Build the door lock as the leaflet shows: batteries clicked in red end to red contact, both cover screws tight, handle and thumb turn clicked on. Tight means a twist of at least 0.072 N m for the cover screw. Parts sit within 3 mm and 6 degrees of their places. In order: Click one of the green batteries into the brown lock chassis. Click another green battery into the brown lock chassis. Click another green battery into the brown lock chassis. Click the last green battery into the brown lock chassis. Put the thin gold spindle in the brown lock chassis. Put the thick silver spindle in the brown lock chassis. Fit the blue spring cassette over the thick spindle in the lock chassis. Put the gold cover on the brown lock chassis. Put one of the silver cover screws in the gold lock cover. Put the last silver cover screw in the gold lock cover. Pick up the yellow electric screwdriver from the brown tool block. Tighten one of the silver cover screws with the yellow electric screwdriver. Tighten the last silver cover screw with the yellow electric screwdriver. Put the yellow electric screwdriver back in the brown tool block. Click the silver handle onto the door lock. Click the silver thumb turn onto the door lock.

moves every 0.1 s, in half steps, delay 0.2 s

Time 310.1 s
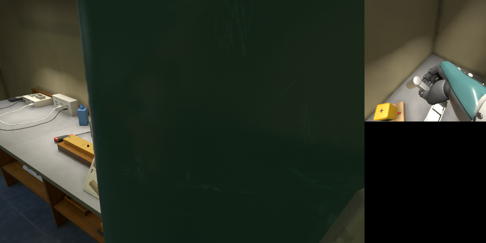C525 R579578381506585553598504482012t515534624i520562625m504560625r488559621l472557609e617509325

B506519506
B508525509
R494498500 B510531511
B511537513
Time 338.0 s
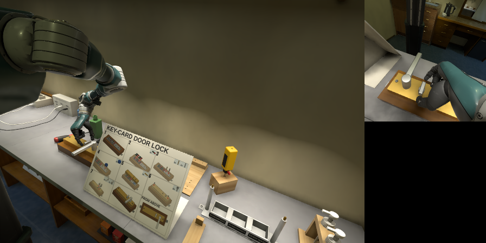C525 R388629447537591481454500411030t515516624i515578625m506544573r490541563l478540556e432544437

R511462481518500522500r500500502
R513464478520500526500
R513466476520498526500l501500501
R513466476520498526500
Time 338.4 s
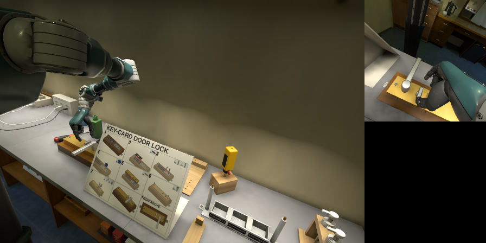C525 R389622444525596492455504411032t515514624i515579625m506544574r490540565l478540558e444538438

R511466477520498526500
R511468477519498524500l500499501
R510472479518500522500
R509476482514500520500
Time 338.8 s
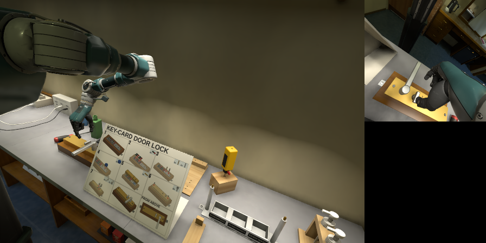C525 R392615440506600507455509411032t515514624i515579625m506544575r490540566l479540559e463531435

R506482486512500514500
R502488490509498509500
R499492494
R498496496501500502500
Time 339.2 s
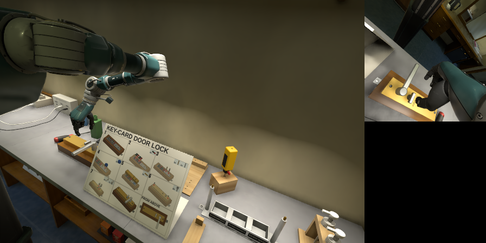C525 R393610437492598519454513412032t515514624i515579625m506544575r490540566l478539560e476528429

R499500498
hold
hold
hold
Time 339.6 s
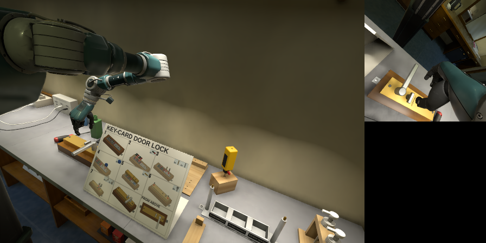C525 R393609437491598519454513412032t515514624i515579625m506544575r490540566l478539560e476528428

hold
hold
hold
hold
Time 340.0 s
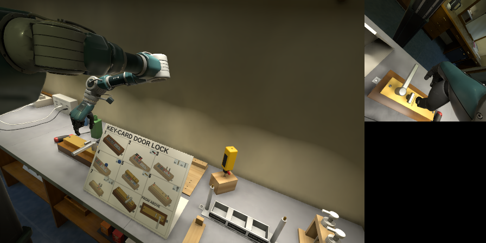C525 R394609437491598519454513412032t515514624i515579625m506544575r490540566l478539560e476528428

hold
hold
hold
hold
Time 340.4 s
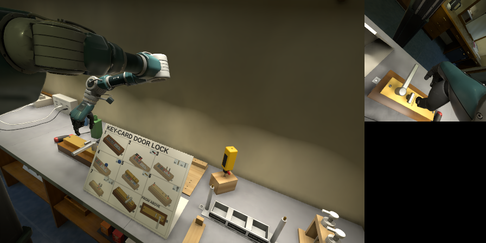C525 R394609437491598519454513412032t515514624i515579625m506544575r490540566l478539560e476528428

done
